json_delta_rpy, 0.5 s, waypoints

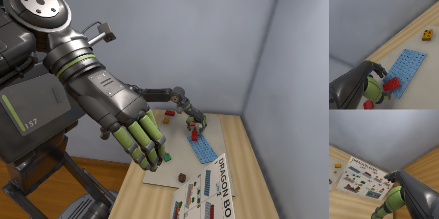R 464 -59 438, 0 0 -100, 100 0 0, 96, tips 15 -12 123, 21 106 124, 4 106 125, -13 107 122, -28 104 102. L 472 466 77, 0 -1 -100, -96 -28 0, 44, tips 15 -17 124, 24 -76 126, 6 -77 125, -10 -40 66, -21 -39 60. Base. Camera 611 -230 648, -35 77 -54, 91 41 -1

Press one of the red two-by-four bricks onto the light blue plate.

{"right": {"position": {"x": -0.4, "y": -0.1, "z": 0.4}, "rotation": {"roll": 0.0, "pitch": -0.1, "yaw": 0.0}}, "left": {"position": {"x": -0.9, "y": 2.0, "z": -3.3}, "rotation": {"roll": 0.0, "pitch": 0.1, "yaw": 0.0}, "thumb": {"thumb_x": 0.1, "thumb_y": 0.0, "thumb_z": -0.2}, "index": {"index_x": 0.1, "index_y": 0.5, "index_z": -0.3}, "middle": {"middle_x": 0.0, "middle_y": 0.7, "middle_z": -0.2}, "ring": {"ring_x": -0.1, "ring_y": -0.3, "ring_z": -0.2}, "little": {"little_x": 0.5, "little_y": 0.1, "little_z": -0.2}}, "base": {"forward": 0.1, "left": -0.1, "turn_left": 0.0}}
